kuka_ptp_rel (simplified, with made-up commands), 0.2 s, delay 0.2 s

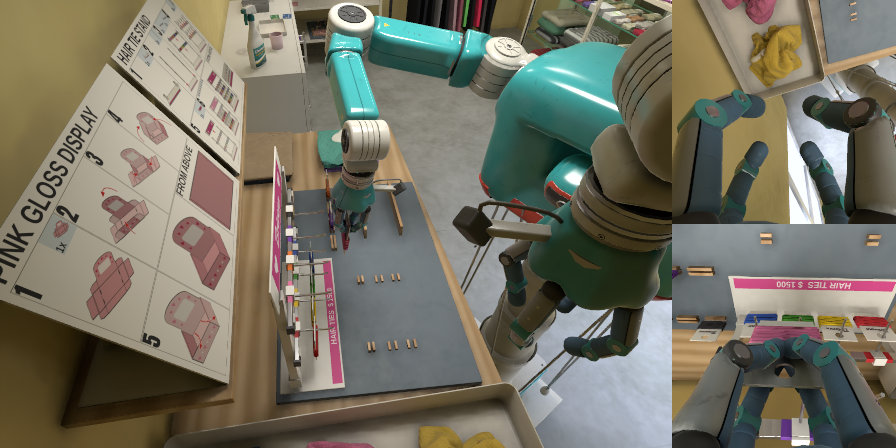R joints 88 67 -87 116 88 -78 51, 431 -266 280, 11 -10 -99, 96 28 8, 2, tips 0 -7 123, 7 0 123, 0 8 122, -7 0 123. L joints 114 41 -75 62 -67 109 -40, 503 142 551, 0 0 -100, 0 -100 0, 42, tips 0 28 123, 28 0 123, 0 -28 123, -28 0 123. Torso joints 566. Base. Camera 750 185 861, -37 -58 -72, -82 57 -3

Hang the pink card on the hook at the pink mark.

R: PTP_REL {A1 0.95, A2 -8.41, A3 0.29, A4 -7.40, A5 -0.80, A6 -1.25, A7 1.45}
R: GRIP(0.0)
L: GRIP(42.0)
